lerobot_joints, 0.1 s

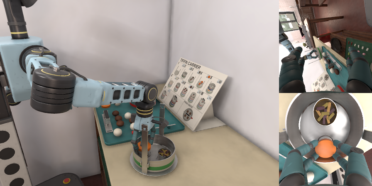R joints 84 103 -100 112 -94 75 -18, 323 -490 54, -2 1 -100, -89 -46 1, 34, tips 19 -25 130, 19 26 131, -19 26 131, -19 -25 131. L joints -26 7 -10 140 69 -100 -79, 217 5 107, -20 -88 -42, 27 36 -89, 112, tips 19 66 131, 19 -66 131, -19 -66 131, -19 66 131. Torso joints 642. Base. Camera -61 -971 523, 56 74 -38, 79 -61 -1
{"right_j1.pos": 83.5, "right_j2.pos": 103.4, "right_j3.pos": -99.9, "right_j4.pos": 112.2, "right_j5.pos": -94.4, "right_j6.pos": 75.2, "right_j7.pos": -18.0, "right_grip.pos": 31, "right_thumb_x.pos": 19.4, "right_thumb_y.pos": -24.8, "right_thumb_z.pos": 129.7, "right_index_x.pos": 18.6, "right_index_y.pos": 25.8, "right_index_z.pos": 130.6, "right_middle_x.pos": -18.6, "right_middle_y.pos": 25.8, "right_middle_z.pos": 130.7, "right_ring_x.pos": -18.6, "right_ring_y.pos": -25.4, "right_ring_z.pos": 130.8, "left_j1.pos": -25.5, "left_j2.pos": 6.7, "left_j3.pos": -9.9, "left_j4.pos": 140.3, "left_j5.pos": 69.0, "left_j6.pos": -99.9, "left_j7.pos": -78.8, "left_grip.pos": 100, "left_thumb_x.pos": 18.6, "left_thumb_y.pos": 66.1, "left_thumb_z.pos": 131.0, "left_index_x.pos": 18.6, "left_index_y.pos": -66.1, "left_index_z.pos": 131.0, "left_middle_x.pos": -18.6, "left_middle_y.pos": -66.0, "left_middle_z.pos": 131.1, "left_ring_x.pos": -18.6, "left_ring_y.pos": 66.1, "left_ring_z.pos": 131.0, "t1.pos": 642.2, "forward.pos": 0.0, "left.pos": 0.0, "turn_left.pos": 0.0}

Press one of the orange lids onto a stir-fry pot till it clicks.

{"right_j1.pos": 82.8, "right_j2.pos": 102.9, "right_j3.pos": -100.9, "right_j4.pos": 111.6, "right_j5.pos": -94.8, "right_j6.pos": 73.5, "right_j7.pos": -18.0, "right_grip.pos": 17, "right_thumb_x.pos": 18.6, "right_thumb_y.pos": 0.6, "right_thumb_z.pos": 118.7, "right_index_x.pos": 20.6, "right_index_y.pos": -16.2, "right_index_z.pos": 106.7, "right_middle_x.pos": -16.6, "right_middle_y.pos": -16.2, "right_middle_z.pos": 106.7, "right_ring_x.pos": -16.6, "right_ring_y.pos": 15.6, "right_ring_z.pos": 108.8, "left_j1.pos": -25.4, "left_j2.pos": 6.7, "left_j3.pos": -10.0, "left_j4.pos": 140.2, "left_j5.pos": 68.9, "left_j6.pos": -99.9, "left_j7.pos": -78.7, "left_grip.pos": 100, "left_thumb_x.pos": 18.6, "left_thumb_y.pos": 66.1, "left_thumb_z.pos": 131.0, "left_index_x.pos": 18.6, "left_index_y.pos": -66.1, "left_index_z.pos": 131.0, "left_middle_x.pos": -18.6, "left_middle_y.pos": -66.1, "left_middle_z.pos": 131.0, "left_ring_x.pos": -18.6, "left_ring_y.pos": 66.1, "left_ring_z.pos": 131.0, "t1.pos": 642.1, "forward.pos": 0.0, "left.pos": 0.0, "turn_left.pos": 0.0}
